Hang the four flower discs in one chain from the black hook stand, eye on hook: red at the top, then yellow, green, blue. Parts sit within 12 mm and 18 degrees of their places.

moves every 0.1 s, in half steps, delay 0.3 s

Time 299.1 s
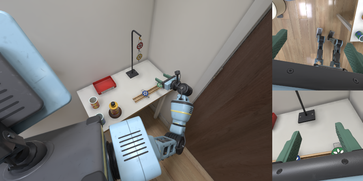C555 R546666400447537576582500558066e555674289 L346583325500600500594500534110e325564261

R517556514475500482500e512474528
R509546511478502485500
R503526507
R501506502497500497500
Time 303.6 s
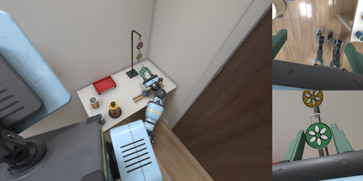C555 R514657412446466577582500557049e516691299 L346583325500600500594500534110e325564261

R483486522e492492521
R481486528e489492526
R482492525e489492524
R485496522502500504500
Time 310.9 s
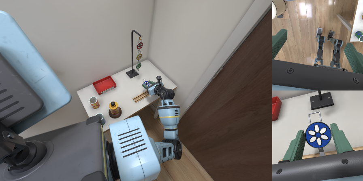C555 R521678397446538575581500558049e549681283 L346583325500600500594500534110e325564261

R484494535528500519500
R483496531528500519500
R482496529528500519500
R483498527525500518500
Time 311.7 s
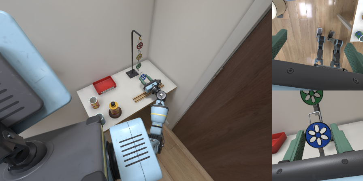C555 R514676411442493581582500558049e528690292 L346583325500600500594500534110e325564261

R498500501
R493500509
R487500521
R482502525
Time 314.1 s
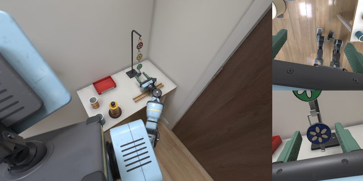C555 R509679419443492582582500557066e523689299 L346583325500600500594500534110e325564261

R528496460497500499500
R540488446494500496500
R545474437488500492500
R548456434485500489500e571486441
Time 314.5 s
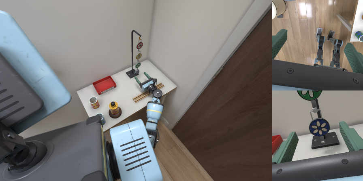C555 R511679416443492582582500557080e525690295 L346583325500600499594500534110e325564261

R542438441484500487500e578474454
R532424452482498488500e581462470
R522420465482498488500e576454489
R517422478485500489500e565454505
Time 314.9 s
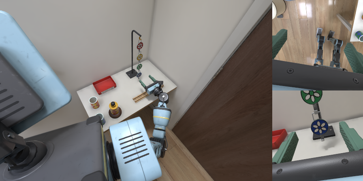C555 R520674404443502582582500557080e535689285 L347583325500600500594500534110e325564261

R510434487485500491500e551458513
R505448491489500494500
R503466497494500496500
R502486499
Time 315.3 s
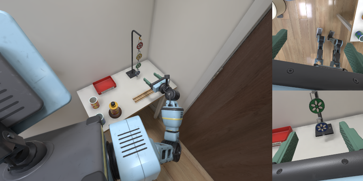C555 R526656395444519580582500557080e554678282 L346583325500600499594500534110e325564261

R500496500
hold
hold
hold
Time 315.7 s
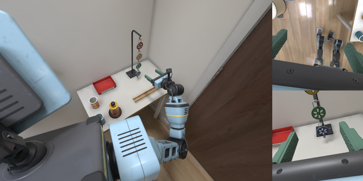C555 R526650394444524579582500557080e557674284 L346583325500600500594500534110e325564261

hold
hold
hold
hold
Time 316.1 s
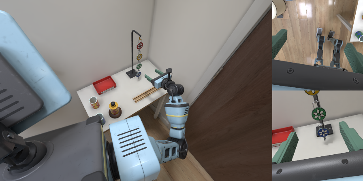C555 R526649394444524579582500557080e557674284 L346583325500600500594500534110e325564261

hold
hold
hold
hold
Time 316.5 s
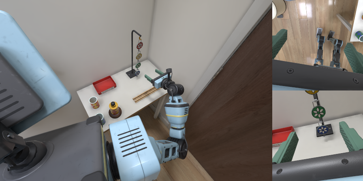C555 R526649394444524579582500557080e557674284 L346583325500600500594500534110e325564261

hold
hold
hold
hold
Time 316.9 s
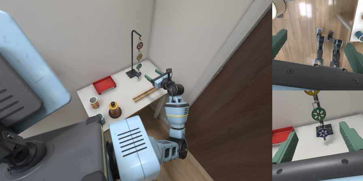C555 R526649394444524579582500557080e557674284 L346583325500600500594500534110e325564261

hold
hold
hold
hold
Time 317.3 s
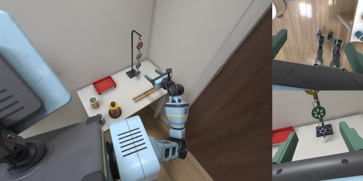C555 R526649394444524579582500557080e557674284 L346583325500600500594500534110e325564261

hold
hold
hold
hold
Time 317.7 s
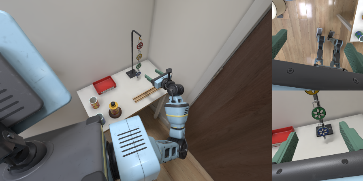C555 R526649394444524579582500557080e557674284 L346583325500600500594500534110e325564261

hold
hold
hold
hold
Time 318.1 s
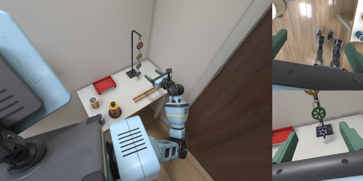C555 R526649394444524579582500557080e557674284 L346583325500600500594500534110e325564261

hold
hold
hold
hold
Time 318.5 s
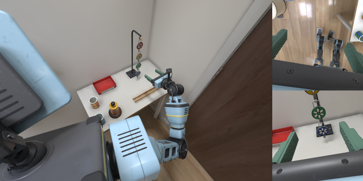C555 R526649394444524579582500557080e557674284 L346583325500600500594500534110e325564261

hold
hold
hold
hold
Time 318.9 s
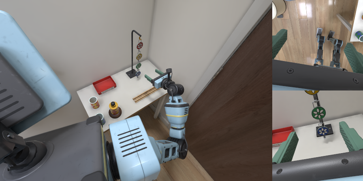C555 R526649394444524579582500557080e557674284 L346583325500600500594500534110e325564261

done
